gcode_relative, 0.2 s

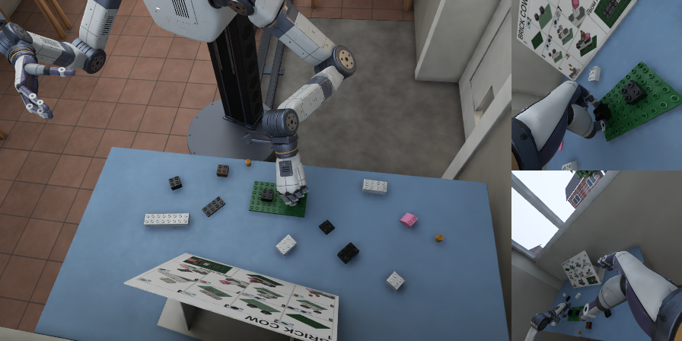R 539 -48 341, -19 96 -19, 98 19 -3, 96, tips 15 -12 123, 21 106 124, 4 106 125, -13 107 122, -28 104 102. L 407 530 39, -9 29 -95, -93 -36 -2, 15, tips 16 -26 124, 16 -66 125, 7 -45 63, -10 -43 56, -22 -42 51. Base. Camera 838 742 1002, -40 -31 -86, -48 87 -9

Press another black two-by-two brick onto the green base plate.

T2 G91 G1 X0.1 Y0.5 Z-2.5 A0.0 B0.0 C0.0 S0.0
